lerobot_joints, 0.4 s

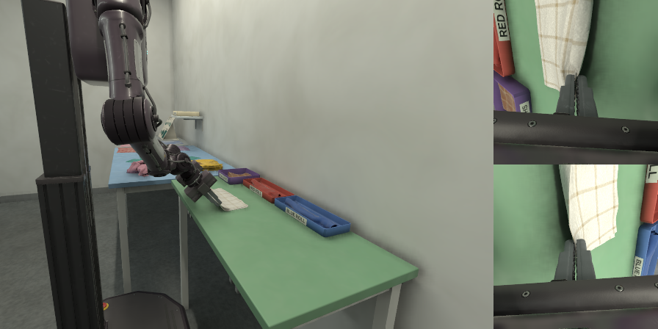R joints 1 28 -75 91 48 -42 -53, 359 -76 27, 67 1 -74, 74 0 67, 2. L joints -2 32 -71 94 45 -40 -52, 358 109 28, 67 0 -75, -75 -1 -67, 3. Torso joints 871. Base. Camera 79 -933 365, 41 89 -21, 91 -41 3
{"right_j1.pos": 0.5, "right_j2.pos": 27.7, "right_j3.pos": -75.2, "right_j4.pos": 91.2, "right_j5.pos": 47.7, "right_j6.pos": -42.1, "right_j7.pos": -52.6, "right_grip.pos": 2, "left_j1.pos": -2.4, "left_j2.pos": 32.2, "left_j3.pos": -71.4, "left_j4.pos": 94.3, "left_j5.pos": 45.1, "left_j6.pos": -40.5, "left_j7.pos": -51.5, "left_grip.pos": 2, "t1.pos": 871.0, "forward.pos": 0.0, "left.pos": 0.0, "turn_left.pos": 0.0}

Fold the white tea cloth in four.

{"right_j1.pos": 0.4, "right_j2.pos": 27.5, "right_j3.pos": -75.3, "right_j4.pos": 90.8, "right_j5.pos": 47.6, "right_j6.pos": -41.9, "right_j7.pos": -52.5, "right_grip.pos": 14, "left_j1.pos": -2.4, "left_j2.pos": 31.9, "left_j3.pos": -71.3, "left_j4.pos": 93.7, "left_j5.pos": 45.0, "left_j6.pos": -40.2, "left_j7.pos": -51.3, "left_grip.pos": 12, "t1.pos": 870.9, "forward.pos": -0.2, "left.pos": 0.0, "turn_left.pos": 0.0}
